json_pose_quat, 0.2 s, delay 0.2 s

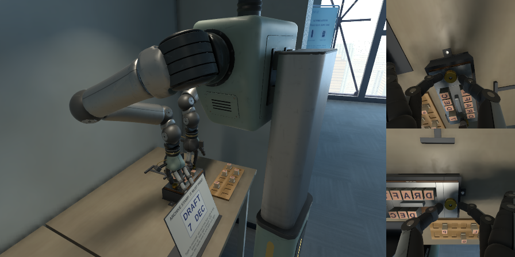R 355 -103 870, -1 0 -100, 28 -96 0, 28, tips 0 -24 145, 23 100 131, 0 22 146, -23 98 132. L 320 61 864, 0 0 -100, 99 -12 0, 29, tips 0 24 145, 23 -101 130, 0 -22 146, -23 -101 130. Base. Camera -237 598 1423, 59 -71 -37, -77 -63 -3
{"right": {"position": [0.355, -0.103, 0.870], "rotation": [0.000, -0.990, -0.140, 0.003], "gripper": 0.028, "thumb": [0.000, -0.024, 0.145], "index": [0.023, 0.100, 0.131], "middle": [0.000, 0.022, 0.146], "ring": [-0.023, 0.098, 0.132]}, "left": {"position": [0.320, 0.061, 0.864], "rotation": [0.000, -0.747, -0.665, 0.002], "gripper": 0.029, "thumb": [0.000, 0.024, 0.145], "index": [0.023, -0.101, 0.130], "middle": [0.000, -0.022, 0.146], "ring": [-0.023, -0.101, 0.130]}, "base": [0.000, 0.000, 0.000]}

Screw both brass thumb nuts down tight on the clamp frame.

{"right": {"position": [0.354, -0.102, 0.864], "rotation": [-0.001, -0.854, -0.520, 0.003], "index": [0.023, 0.102, 0.130], "ring": [-0.023, 0.102, 0.129]}, "left": {"position": [0.321, 0.063, 0.863], "rotation": [0.001, -0.402, -0.916, 0.000], "index": [0.023, -0.102, 0.129], "ring": [-0.023, -0.102, 0.129]}}
